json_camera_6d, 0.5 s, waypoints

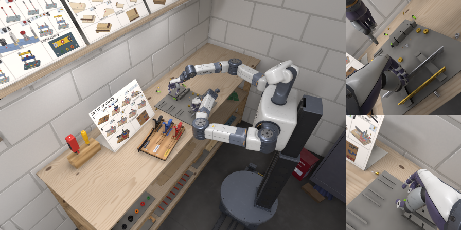R 3 -166 1819, -11 85 51, -89 -31 32, 20, tips 15 22 124, 15 71 125, 6 44 74, -10 40 66, -21 39 59. L 186 -45 1779, 1 72 70, 70 49 -52, 0, tips 16 -40 124, 21 -53 126, 4 -52 125, -12 -48 122, -28 -49 110. Base. Camera 1253, -1 -72 -70
{"right": {"position": [0.003, -0.166, 1.819], "rotation": [-0.436, 0.422, -0.795, -0.893, -0.312, 0.324], "gripper": 0.020, "thumb": [0.015, 0.022, 0.124], "index": [0.015, 0.071, 0.125], "middle": [0.006, 0.044, 0.074], "ring": [-0.010, 0.040, 0.066], "little": [-0.021, 0.039, 0.059]}, "left": {"position": [0.186, -0.045, 1.779], "rotation": [0.718, -0.491, 0.494, 0.696, 0.492, -0.522], "gripper": 0.000, "thumb": [0.016, -0.040, 0.124], "index": [0.021, -0.053, 0.126], "middle": [0.004, -0.052, 0.125], "ring": [-0.012, -0.048, 0.122], "little": [-0.028, -0.049, 0.110]}, "base": [0.000, 0.000, 0.000]}

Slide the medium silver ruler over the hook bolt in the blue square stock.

{"right": {"position": [0.003, -0.166, 1.819], "rotation": [-0.436, 0.422, -0.795, -0.893, -0.313, 0.323], "gripper": 0.020, "thumb": [0.015, 0.021, 0.124], "index": [0.015, 0.071, 0.125], "middle": [0.006, 0.044, 0.074], "ring": [-0.010, 0.040, 0.066], "little": [-0.021, 0.039, 0.059]}, "left": {"position": [0.186, -0.058, 1.767], "rotation": [0.718, -0.491, 0.494, 0.696, 0.493, -0.522], "gripper": 0.000, "thumb": [0.016, -0.053, 0.119], "index": [0.021, -0.042, 0.122], "middle": [0.004, -0.049, 0.124], "ring": [-0.012, -0.046, 0.121], "little": [-0.028, -0.049, 0.110]}, "base": [0.000, 0.000, 0.000]}
